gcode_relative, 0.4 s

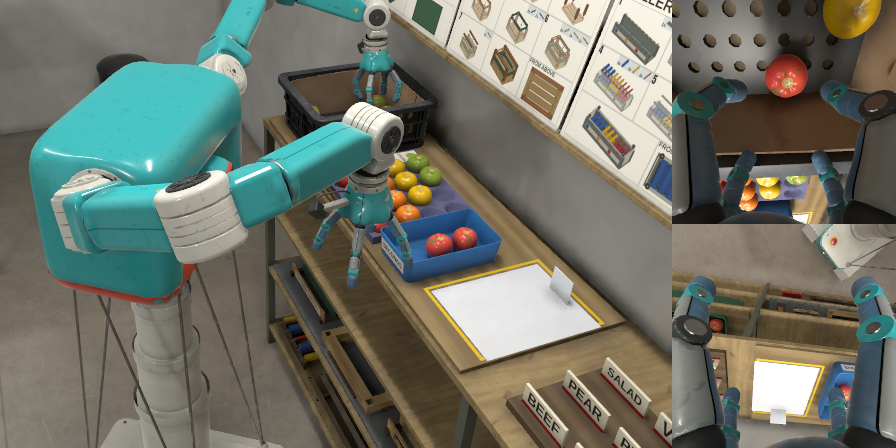R 449 -177 285, 0 0 -100, 0 100 0, 126, tips 0 -73 123, 72 0 123, 0 72 123, -72 0 123. L 321 663 151, 11 -6 -99, 15 99 -4, 79, tips 0 47 123, 47 0 123, 0 -46 123, -46 0 123. Base. Camera 605 -1138 1011, -17 80 -57, 97 23 4

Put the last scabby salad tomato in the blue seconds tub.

T2 G91 G1 X1.2 Y7.9 Z-36.9 A0.0 B0.0 C0.0 S79.7
